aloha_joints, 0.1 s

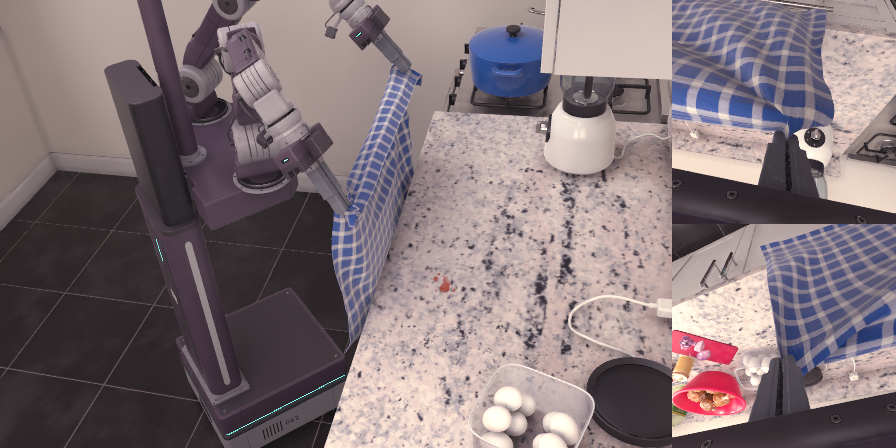R joints 106 12 76 25 66 -57, 33 -655 301, 26 -52 -81, 82 56 -10, 2. L joints -51 28 58 0 53 0, 428 -268 294, 42 -51 -75, 78 63 0, 2. Torso joints 642. Camera -449 -1647 1139, 33 71 -62, 87 -49 -10
[-0.887, 0.483, 1.010, 0.003, 0.922, -0.002, 0.02, 1.847, 0.209, 1.325, 0.439, 1.156, -0.996, 0.02, 0.642]

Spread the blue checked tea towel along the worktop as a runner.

[-0.913, 0.391, 1.031, 0.003, 1.005, -0.014, 0.00, 1.948, 0.197, 1.255, 0.492, 1.231, -1.032, 0.02, 0.642]
